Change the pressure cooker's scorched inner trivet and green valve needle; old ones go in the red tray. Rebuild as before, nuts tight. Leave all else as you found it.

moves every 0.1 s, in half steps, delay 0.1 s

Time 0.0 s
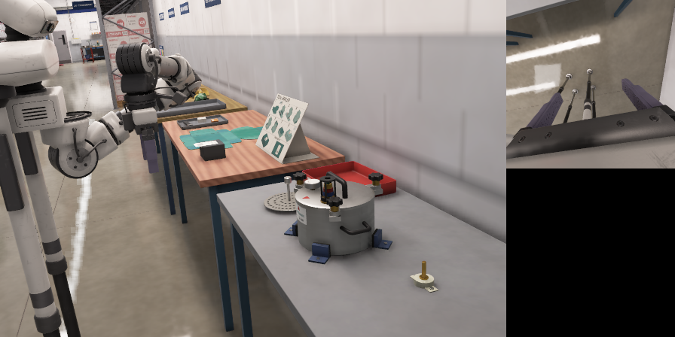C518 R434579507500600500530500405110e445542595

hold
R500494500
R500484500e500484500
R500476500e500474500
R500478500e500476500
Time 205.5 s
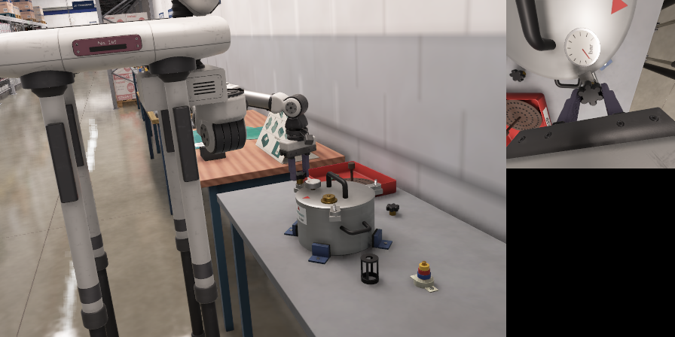C518 R526629613500600500415500447039e443557648

R500500500500598500500
R500500500500616500500
R500500500500616500500e501524504
R500500500500618500500
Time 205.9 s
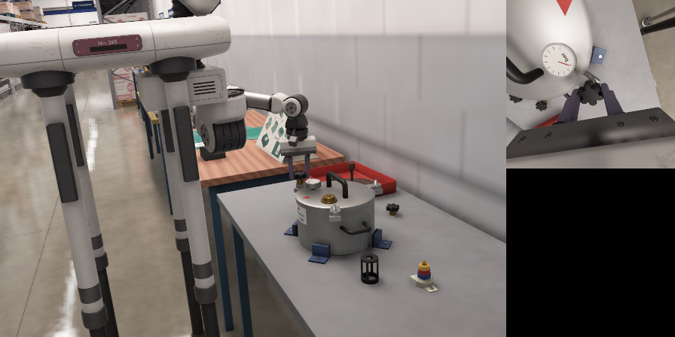C518 R526629613500600500401500511039e443559648

R500500500500618500500
R500500500500618500500
R500500500498618499500
R500500500498618499500
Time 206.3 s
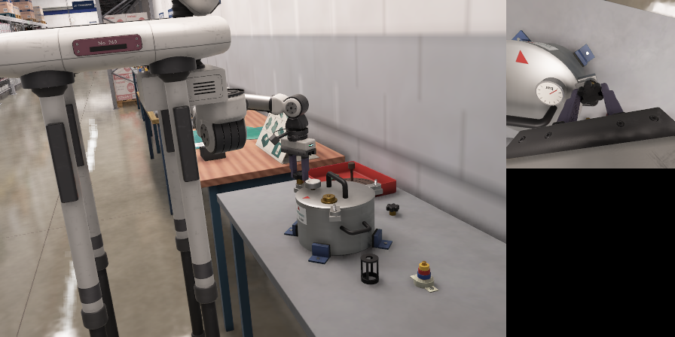C518 R526629613499600500455500589039e443564649

R500500500498616499500
R500500500498616499500e499524502
R500500500498618499500
R500500500498618499500
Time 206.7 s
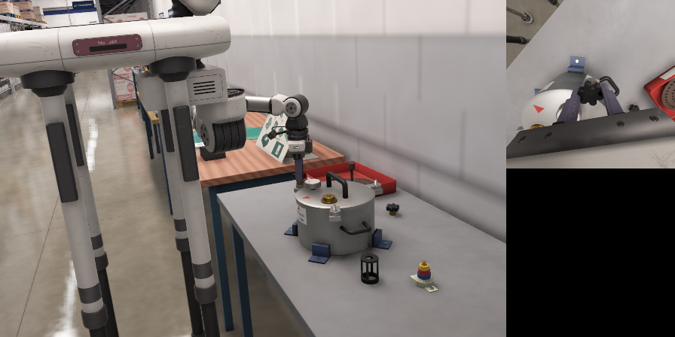C518 R526629613500600500539500592039e443568649

R500500500498618501500
R500500500499618502500
R499500502499618502500
R499500502499616502500e499514502
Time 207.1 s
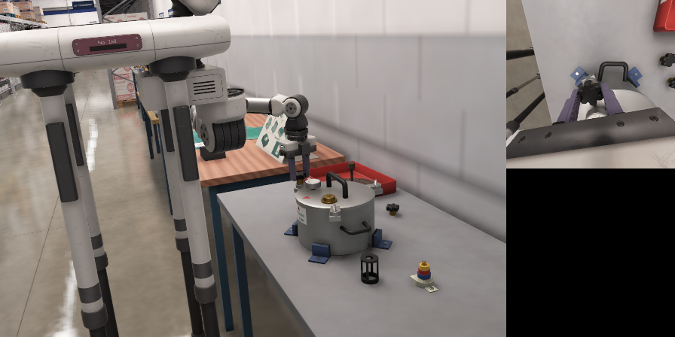C518 R526629613500600501592500539039e443569649

R499500502499616502500
R499500502499618502500
R499500502499618502500
R499500502499618502500
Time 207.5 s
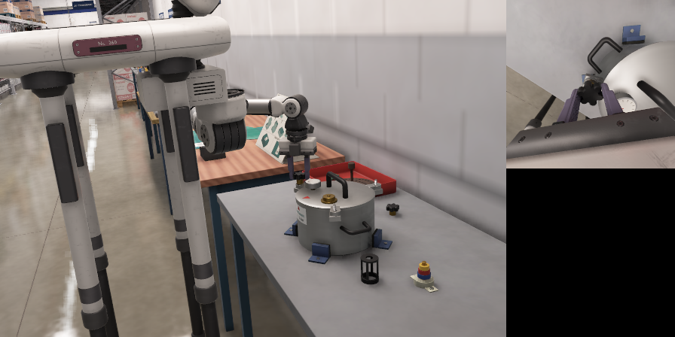C518 R526630613500600500589500455039e442572649

R502500501500618500500
R502500501500618500500
R502500501500610500512e501516502
R502500501500568500500
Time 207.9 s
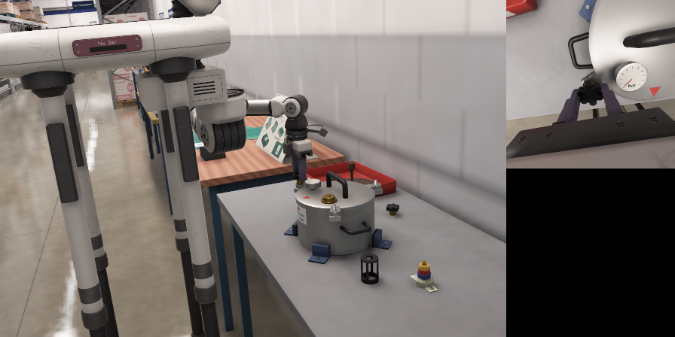C518 R526630613500600500514500401039e442574649

R502500501500524500500
R502500501500504500500
hold
hold
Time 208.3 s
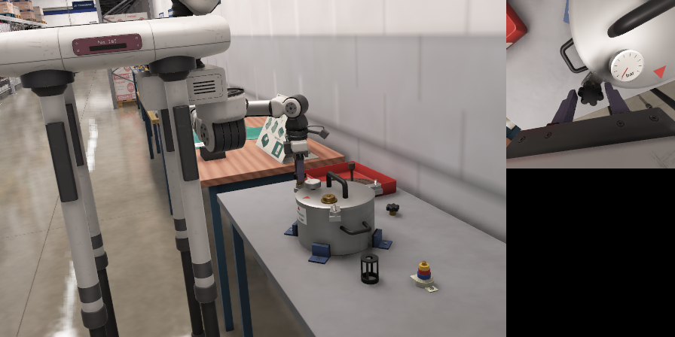C518 R526630613500600500503500400051e443575650

R498500499500492500500
R498500499500452500500
R500500500500408500500
R500500500500386500500
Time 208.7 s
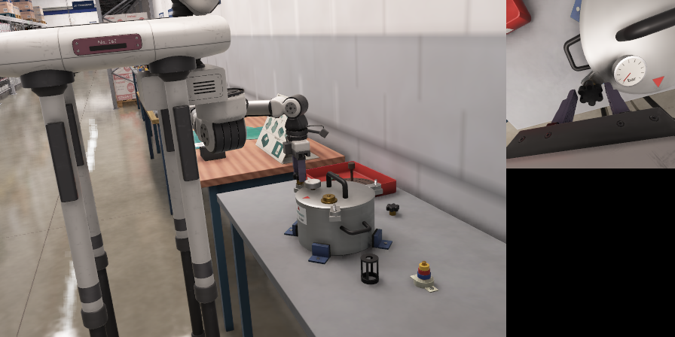C518 R526630613500600500527500404051e442575649

R500500500500382500500
R500500500500382500500
R500500500500384500500
R500500500500384500500
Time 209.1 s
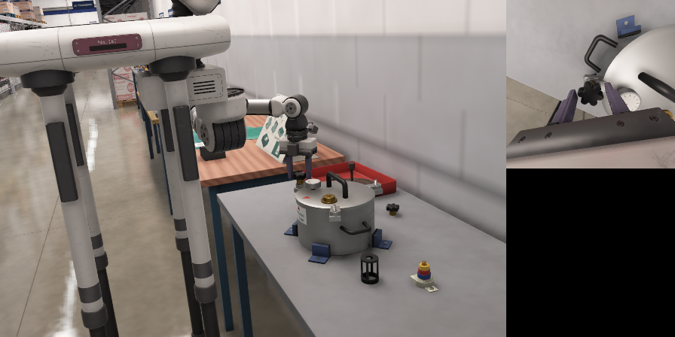C518 R526630613500600500591500459051e442572649

R500500500500382500500e500498500
R500500500500382500500
R500500500500384500500
R500500500500384500500
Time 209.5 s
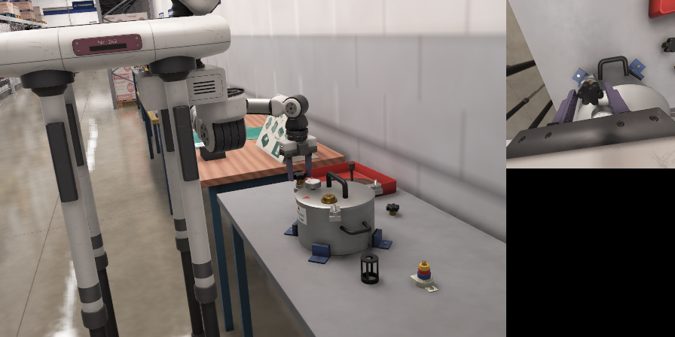C518 R526630613500600500585500553051e443570649

R500500500500382500500
R500500500500382500500
R500500500500382500500
R500500500500382500500
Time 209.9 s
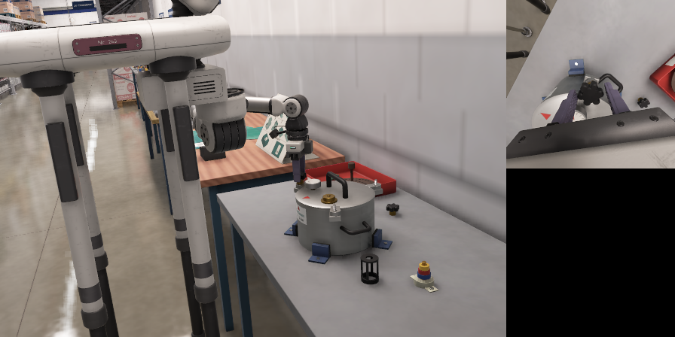C518 R526630613500600500525500597051e443567649

R500500500500384500500
R500500500500384500500e501492498
R500500500500382500500
R500500500500382500500
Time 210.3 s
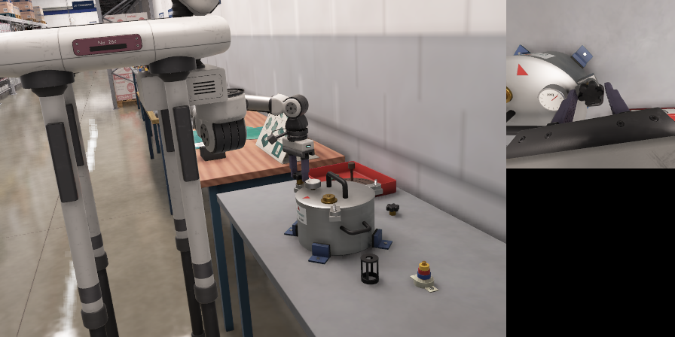C518 R526630613500600500442500581051e442564649

R500500500500384500500
R500500500500384500500
R500498500500382500500e499486498
R500498500500382500500
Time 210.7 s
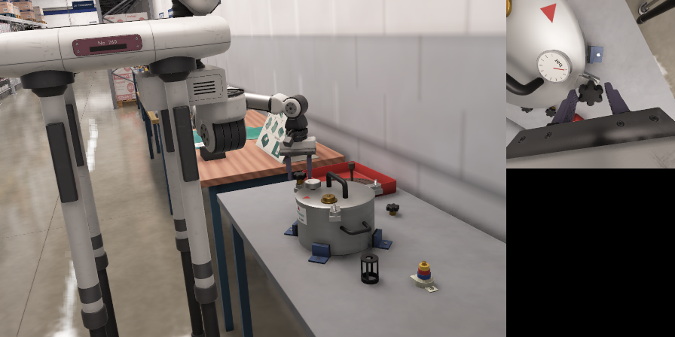C518 R526630613500600500400500508051e442561648

R500500500500390500460
R500500500500432500460
R500500500499476502460
hold
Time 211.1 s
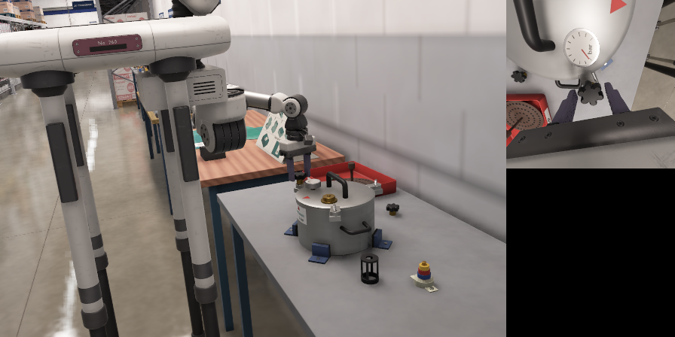C518 R526629613500600500415500447048e442558648

R500500500500500500460
hold
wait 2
R500500500500548500500
R500500500500598500500e499520504
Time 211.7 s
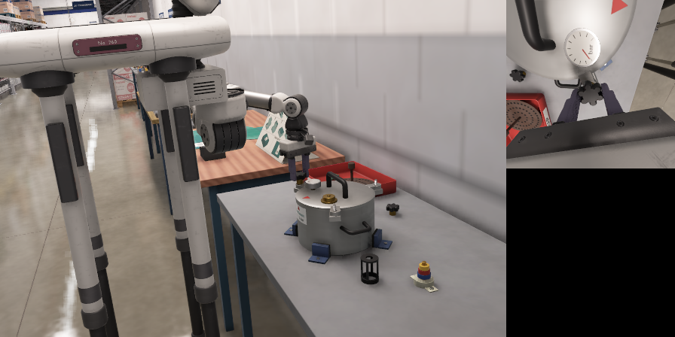C518 R526629613500600500409500459039e443558648

R500500500500616500500
R500500500500616500500
R500500500500616500500
R500500500500618500500
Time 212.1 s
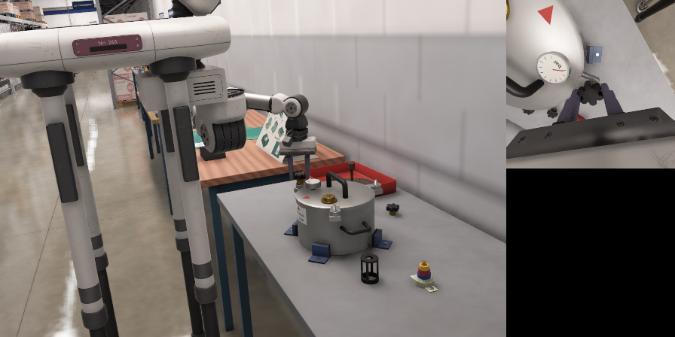C518 R526630613499600500405499532039e443561648

R500500500498618499500
R500500500498618499500e499522502
R500500500498618499500
R500500500498618499500
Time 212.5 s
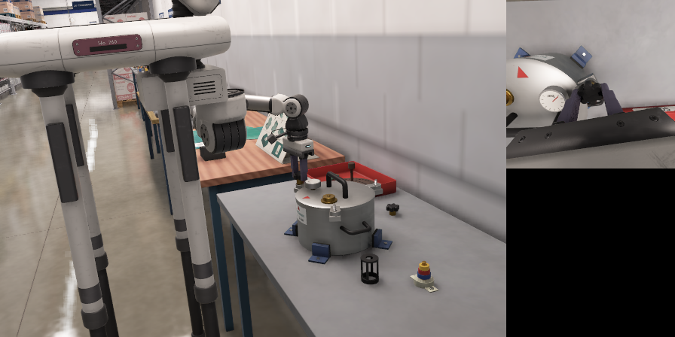C518 R526630613499600500464499593039e443564649

R500500500498616499500
R500502500498616499500
R500502500498618501500e501520502
R500502500498618501500
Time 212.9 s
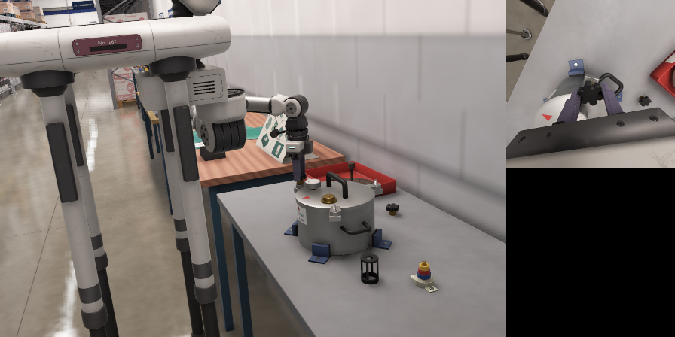C518 R526630613500600501558500582039e442568649

R500502500498618501500
R500502500499618502500
R500502500499618502500
R500502500499616502500
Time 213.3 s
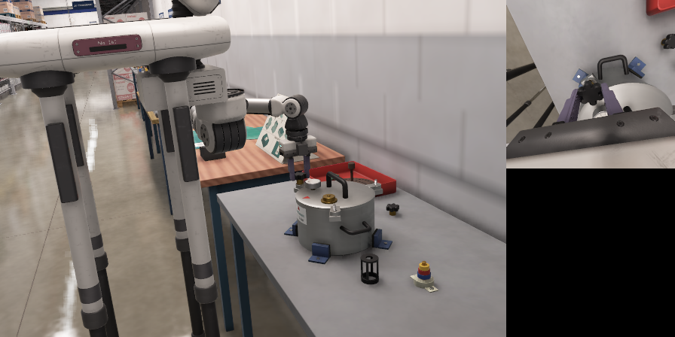C518 R526630613500600501598500519039e442570649

R500502500499616502500e506516502
R500502500499618502500
R500502500499618502500
R500502500499618502500
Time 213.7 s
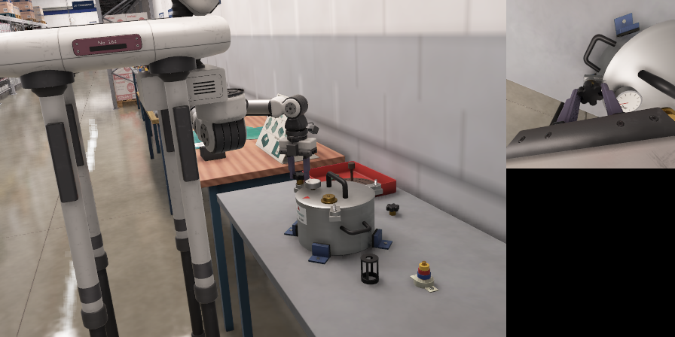C518 R526630613500600500570500429039e442573649

R500502500499618502500
R500502500500610500512
R500502500500570500500
hold
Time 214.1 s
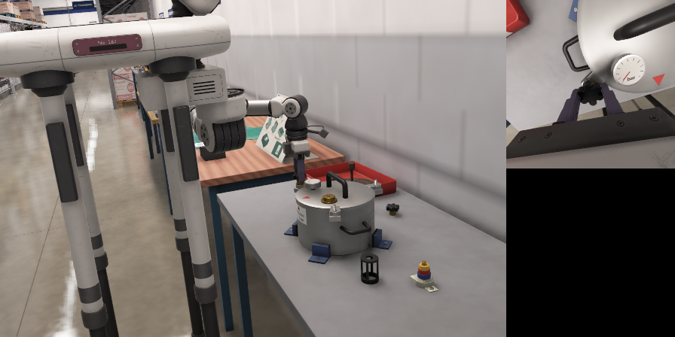C518 R526630613500600500505500400039e442574649

hold
hold
hold
R500498500500492500500
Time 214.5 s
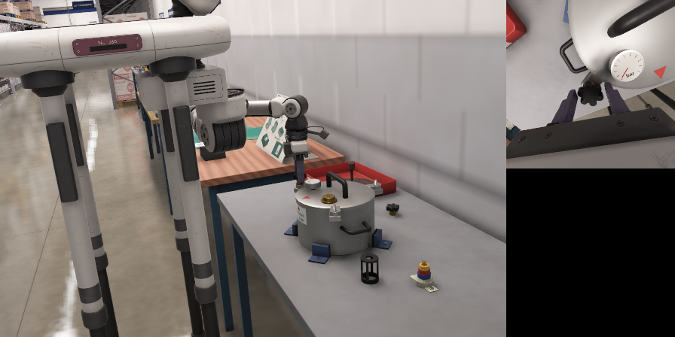C518 R526630613500600500504500400051e442574649

R500498500500452500500e500500500
R500500500502408501500
R500500500502388501500
R500500500500384500500
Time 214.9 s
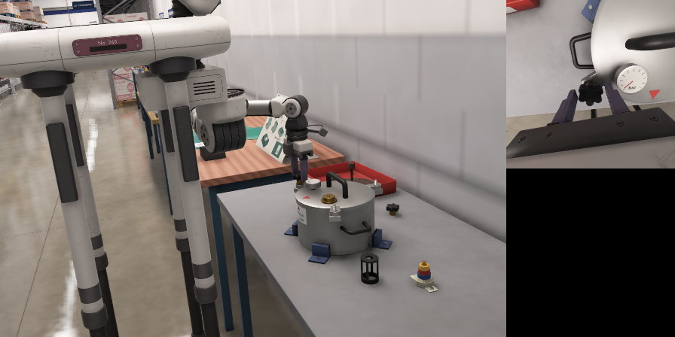C518 R526630613500600501547501412051e443574649

R500500500498382499500e496496499
R500500500500382500500
R500500500500382500500
R500500500500382500500e498492499
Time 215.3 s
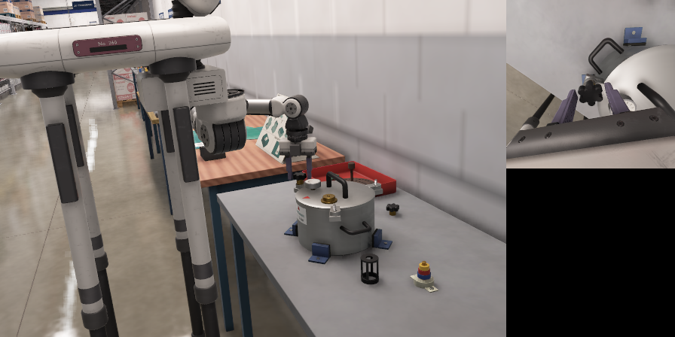C518 R526630613499600500598501479051e443571649

R500500500500382500500
R500500500500384500500
R500500500500384500500
R500500500500382500500e498494499
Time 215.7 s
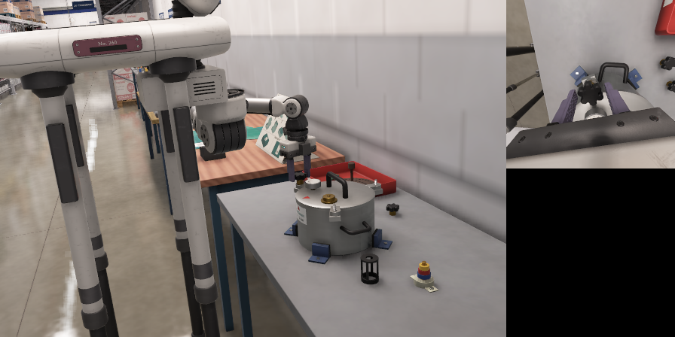C518 R526630613499600500579500562051e443569649

R500500500500382500500
R500500500500384500500
R500500500500384500500
R500500500500382500500
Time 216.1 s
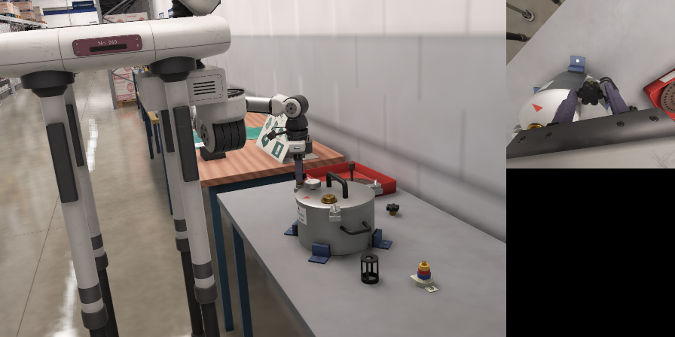C518 R526630613500600500493500600051e442566649

R500500500500382500500e501492498
R500500500502382501500
R500500500500384500500
R500500500500384500500
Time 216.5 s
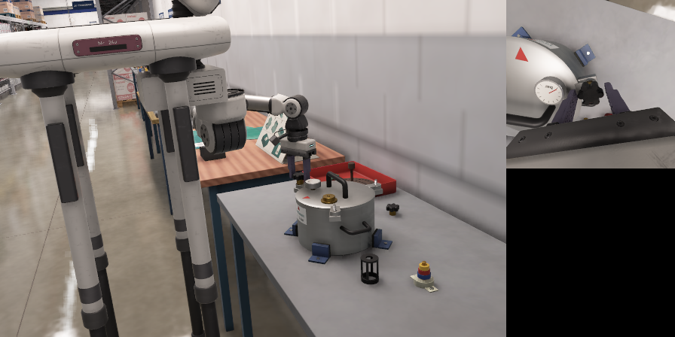C518 R526630613500600500425500567051e442564649

R499500502500382500500
R502500501500382500500e502488499
R500500500500382500500
R500500500500392500460
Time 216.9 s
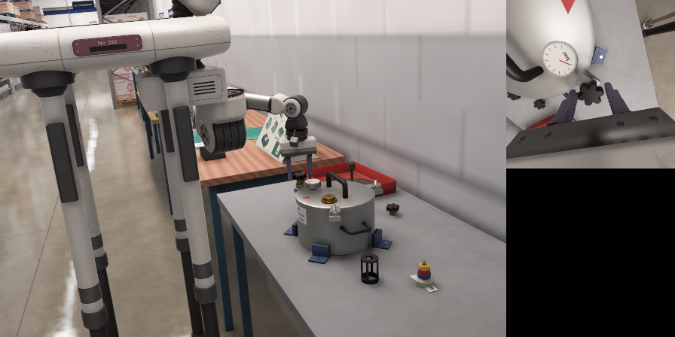C518 R526630613500600500403500475051e442560648

R500500500500432500460
R500500500500474500460
R500500500
R500500500500500500460
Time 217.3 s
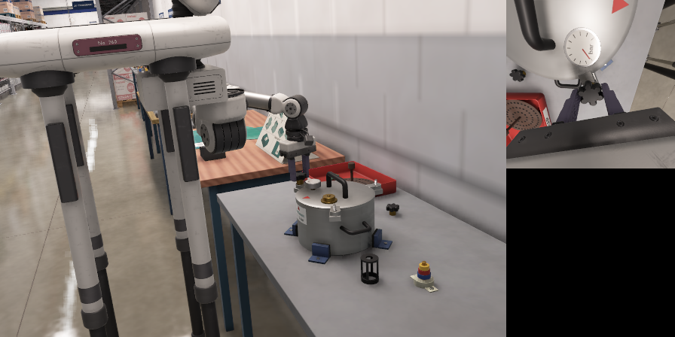C518 R526630613500600500416500447039e442558648

hold
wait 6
R500500500500548500500
R500500500500594500500e501518502
R500500500500610500500
